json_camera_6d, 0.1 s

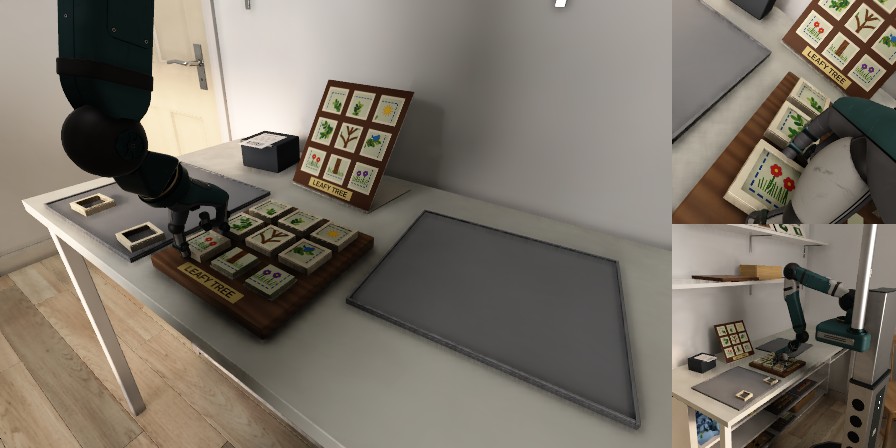R -213 28 574, -13 81 57, 59 -40 70, 36, tips 15 12 124, 15 79 125, 7 45 63. Camera 351, 2 -87 -50
{"arm": {"position": [-0.213, 0.028, 0.574], "rotation": [-0.795, -0.434, 0.425, 0.592, -0.398, 0.701], "gripper": 0.036, "thumb": [0.015, 0.012, 0.124], "index": [0.015, 0.079, 0.125], "middle": [0.007, 0.045, 0.063]}}

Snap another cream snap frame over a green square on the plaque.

{"arm": {"position": [-0.213, 0.029, 0.573], "rotation": [-0.794, -0.435, 0.424, 0.592, -0.396, 0.702], "gripper": 0.021, "thumb": [0.016, 0.021, 0.123], "index": [0.016, 0.071, 0.124], "middle": [0.007, 0.044, 0.063]}}
